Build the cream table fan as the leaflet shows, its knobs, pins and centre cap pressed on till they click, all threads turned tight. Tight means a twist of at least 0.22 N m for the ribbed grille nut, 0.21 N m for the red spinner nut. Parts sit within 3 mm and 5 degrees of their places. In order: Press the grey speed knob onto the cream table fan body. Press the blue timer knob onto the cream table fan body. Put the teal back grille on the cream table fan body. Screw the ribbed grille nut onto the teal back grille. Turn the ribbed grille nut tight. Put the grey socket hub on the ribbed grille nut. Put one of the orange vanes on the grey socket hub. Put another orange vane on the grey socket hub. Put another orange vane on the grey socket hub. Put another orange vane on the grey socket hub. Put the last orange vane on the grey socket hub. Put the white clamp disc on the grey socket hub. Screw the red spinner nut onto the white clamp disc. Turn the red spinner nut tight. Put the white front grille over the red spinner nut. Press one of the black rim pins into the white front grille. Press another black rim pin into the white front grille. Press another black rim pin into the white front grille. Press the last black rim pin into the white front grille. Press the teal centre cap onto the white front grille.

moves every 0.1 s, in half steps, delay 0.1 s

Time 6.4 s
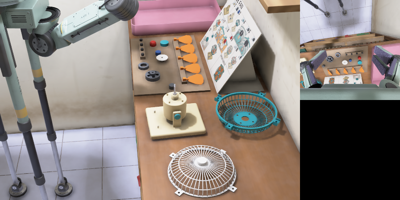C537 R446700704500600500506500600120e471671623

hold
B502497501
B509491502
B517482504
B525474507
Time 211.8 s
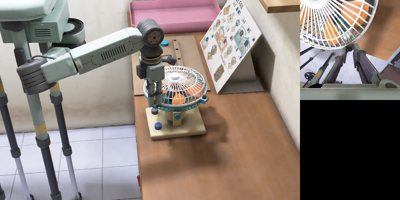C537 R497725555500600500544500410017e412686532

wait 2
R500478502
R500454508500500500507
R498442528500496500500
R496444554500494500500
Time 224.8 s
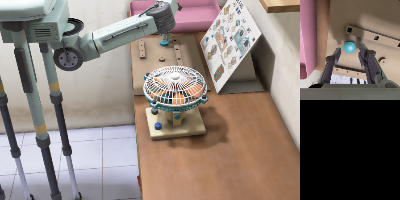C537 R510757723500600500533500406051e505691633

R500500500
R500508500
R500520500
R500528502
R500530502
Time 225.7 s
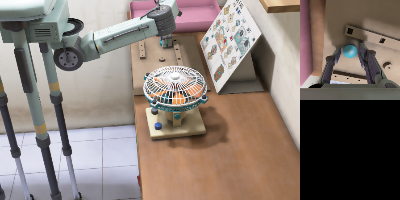C537 R510764724500600500533500406051e506694634

hold
R500500498500502500460
R500500498500502500460
R500500500500500500460
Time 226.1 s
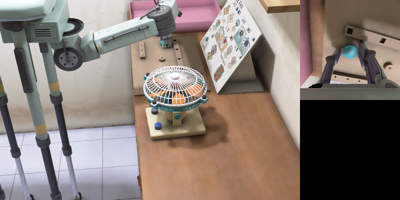C537 R510764724500600500533500405051e506694634

hold
hold
hold
R500500500500500500460
R500500500500500500460
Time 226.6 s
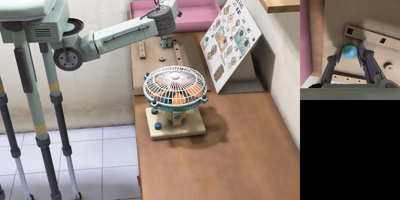C537 R510764724500600500533500406039e506694634

R500500500500500500490
R500500500500500500490
R500500500500500500490
hold
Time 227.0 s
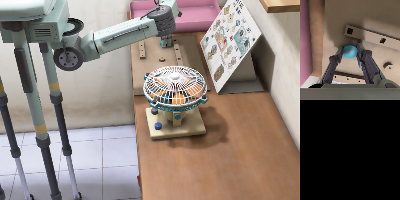C537 R510764724500600500533500406038e506694634

hold
hold
R500480494
R502458482
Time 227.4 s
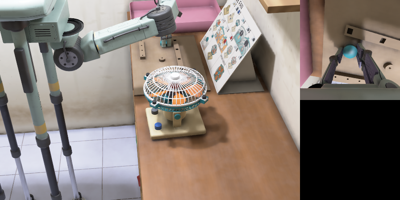C537 R510764724500600500533500406038e506693633

R504440454
R506430426
R504426406
R504430398e496486400
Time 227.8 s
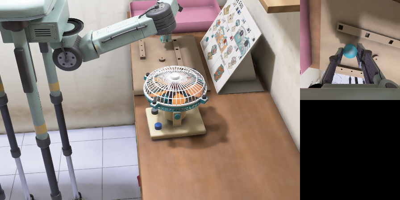C537 R510751712501600501533500406038e505685618

R506432392e496506400
R508434388
R506438388
R506438386
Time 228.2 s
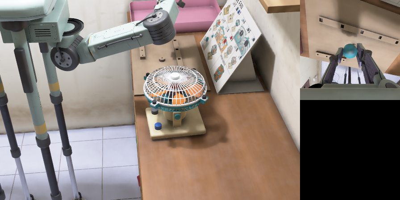C537 R511736688501600501533500406038e501683595

R506440386
R506444384
R508446384
R508446380
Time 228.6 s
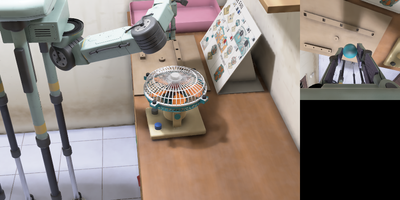C537 R513723663501600500533500406038e491680574

R506450380e438496418
R508454380
R508456378
R508460376e430500434
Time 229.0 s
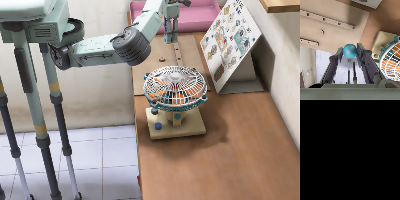C537 R514712637501600500533500406038e477681557

R506464376e420490440
R506468374e414484446
R508478372e416488454
R508488372e416490460
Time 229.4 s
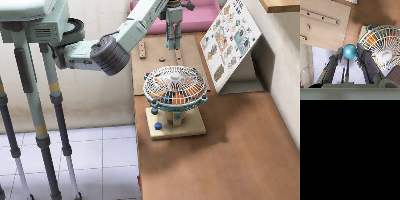C537 R515705610500600500533500406038e459678545

R508504378e430504466
R506516390e434500474
R506524420500500500500e450500482
R504524450e472508486
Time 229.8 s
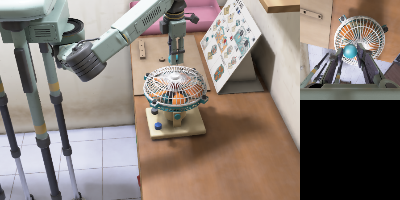C537 R516706584500600500533500406038e445679539

R502516476
R500508492
hold
R500500500
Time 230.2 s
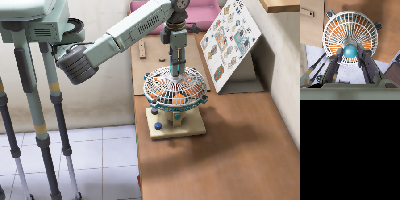C537 R517709580500600500533500406038e443680538

hold
hold
R500508500
R502514500
R502516500
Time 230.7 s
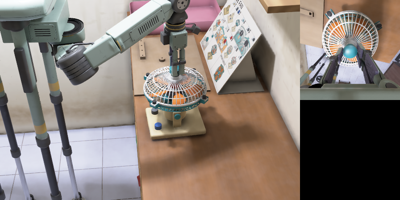C537 R517711580500600500533500406038e443681537

R500514500
R500514500
R500514500
R500514500
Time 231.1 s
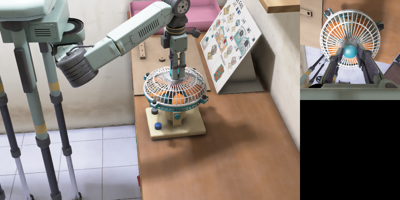C537 R517714580500600500533500406038e443682537

R500512500
R500512500
R500512500
R500518500
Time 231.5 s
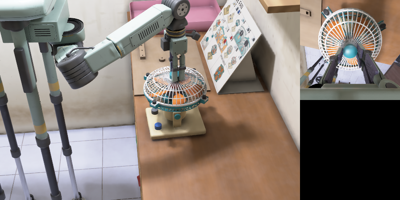C537 R517715580501600500533500406038e443683536

R500522500
R502522500
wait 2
R502510500
R500502500
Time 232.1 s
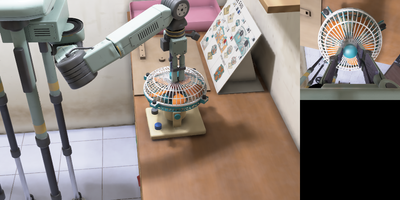C537 R517716580501600500533500406038e443683536

R500498500
hold
hold
R500498500500500500512
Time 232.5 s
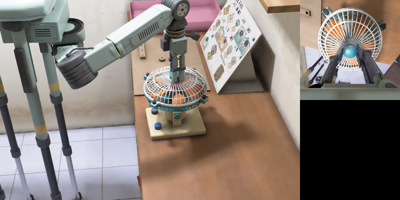C537 R517716580500600500533500406038e443683536

hold
hold
hold
hold
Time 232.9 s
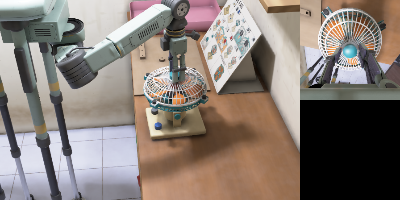C537 R517715580500600500533500406050e443683536

hold
R496480502
R488458506500500500525
R466438514
R444428522
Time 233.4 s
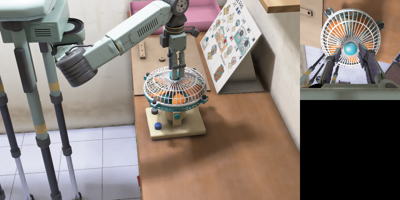C537 R515709581500600500533500406052e441679537

R428432526
R426446528e472488500
R440470524
R458490516
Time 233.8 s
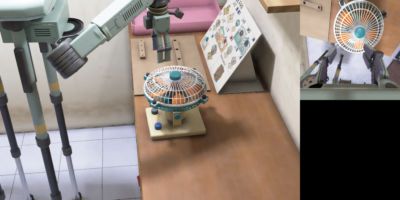C537 R500696586501600500533499406075e434675538

R478500506
hold
hold
hold
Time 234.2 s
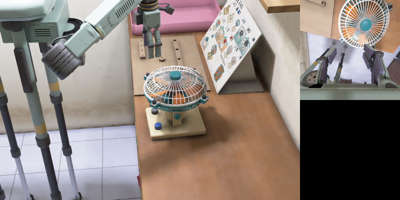C537 R496696588501600500533500406075e432675537

hold
hold
hold
hold
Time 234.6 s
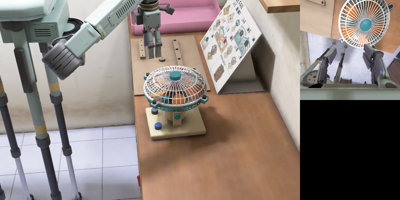C537 R496696588500600500533500406075e433675537

hold
hold
hold
hold
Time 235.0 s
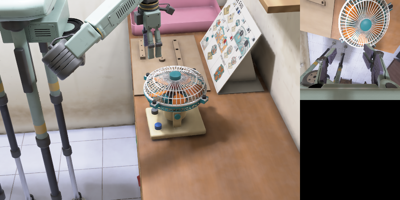C537 R496696588500600500533500406075e433675537

done
